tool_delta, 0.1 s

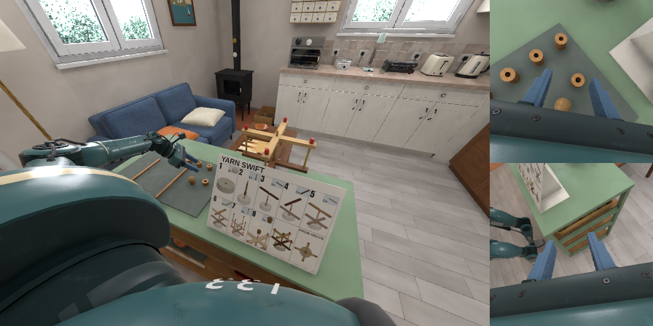R 599 275 80, -54 68 50, 69 0 73, 48. L -230 500 579, 63 75 19, 28 1 -96, 56. Base. Head 34 40. Camera 621, 0 64 77, 100 0 0

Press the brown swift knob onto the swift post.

L460494495505500494500 B500500500 E500500
